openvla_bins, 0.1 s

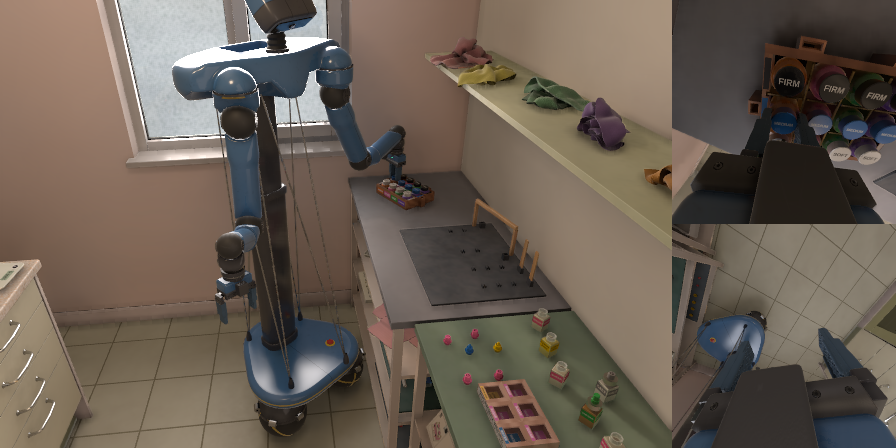R -293 262 1470, 2 90 44, -70 33 -63, 94. L 292 -234 2412, 1 87 50, 52 42 -74, 35. Base. Camera 1947, -2 -87 -50

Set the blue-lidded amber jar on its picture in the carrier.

128 128 128 128 128 128 255 129 130 129 128 128 128 1 128 128 128
